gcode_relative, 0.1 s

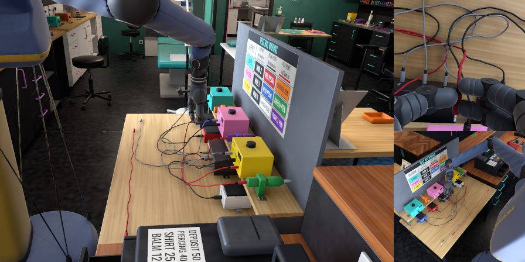R 725 -333 978, 5 14 -99, 11 98 15, 0, tips 0 -14 159, 15 8 161, -15 9 161. Base. Camera 304 -1469 1501, 32 85 -43, 94 -33 5

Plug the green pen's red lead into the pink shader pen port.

G91 G1 X13.5 Y-4.2 Z-13.2 A0.2 B-0.1 C-0.9 S0.0
